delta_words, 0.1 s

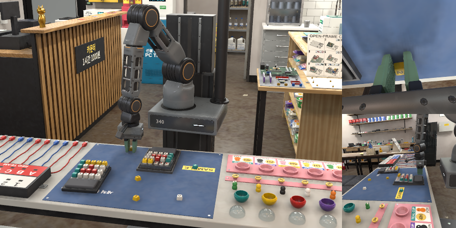R -160 639 1482, 0 100 0, -99 0 14, 17. Base. Camera 651, 0 31 95, 100 0 0

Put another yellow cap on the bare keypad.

R left 1 down 2 away 1 tipaway 0 close 3 B500500500
